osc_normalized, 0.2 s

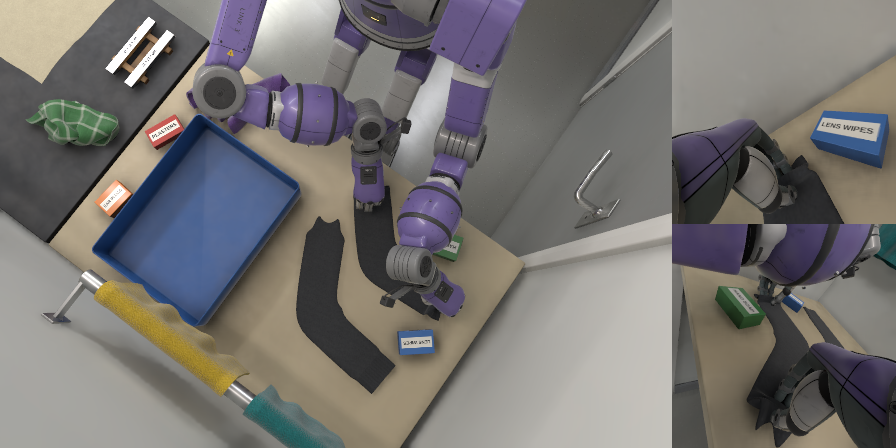R 310 148 16, 0 0 -100, 86 51 0, 10, tips 15 33 124, 21 57 125, 4 58 125, -12 56 122. L 462 387 16, 0 1 -100, -6 -100 -1, 12, tips 15 -33 124, 21 -60 125, 4 -59 125, -12 -56 122. Base. Camera 581 199 1302, -13 -7 -99, -47 88 0

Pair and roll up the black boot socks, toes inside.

[0.011, 0.006, 0.000, 0.000, 0.000, 0.000, 0.96, 0.001, 0.016, 0.001, 0.000, -0.020, 0.000, 0.000, -0.015, 0.000, 0.000, -0.023, 0.000, 0.001, -0.008, 0.000, 0.000, 0.000, 0.000, 0.88, 0.000, -0.012, 0.000, 0.000, 0.015, 0.000, 0.000, 0.015, 0.000, 0.000, 0.022, 0.000, 0.000, 0.000, 0.000]
